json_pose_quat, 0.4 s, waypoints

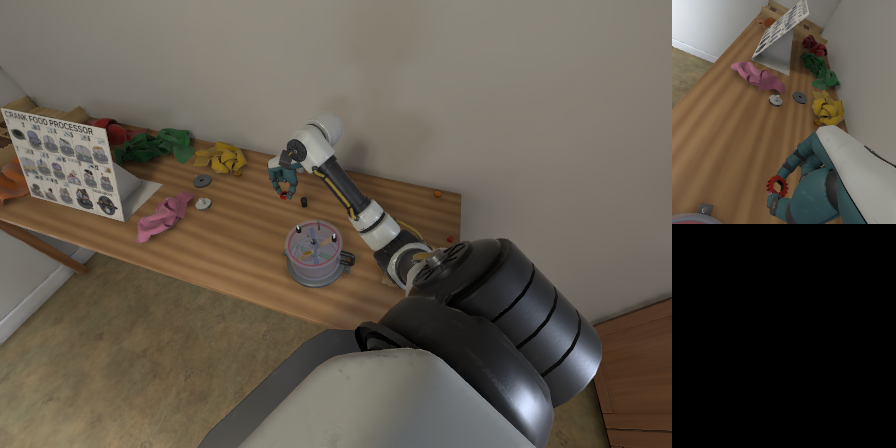R 499 -285 191, -6 18 -98, 96 27 -1, 9, tips 15 29 124, 15 61 125, 7 46 63, -10 43 56, -22 42 51. Base. Head -43 53. Camera 45 -56 690, 44 -41 -80, -68 -73 0
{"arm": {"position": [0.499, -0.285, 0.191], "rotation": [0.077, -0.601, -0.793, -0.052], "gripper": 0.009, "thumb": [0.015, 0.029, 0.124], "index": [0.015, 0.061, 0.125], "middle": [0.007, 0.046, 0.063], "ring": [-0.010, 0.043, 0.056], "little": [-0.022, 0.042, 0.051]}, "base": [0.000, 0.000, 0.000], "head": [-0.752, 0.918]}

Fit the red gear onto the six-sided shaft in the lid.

{"arm": {"position": [0.392, -0.275, 0.172], "rotation": [0.095, -0.409, -0.907, -0.024], "gripper": 0.000, "thumb": [0.016, 0.039, 0.122], "index": [0.017, 0.052, 0.122], "middle": [0.007, 0.045, 0.063], "little": [-0.021, 0.041, 0.051]}, "head": [-0.749, 0.919]}
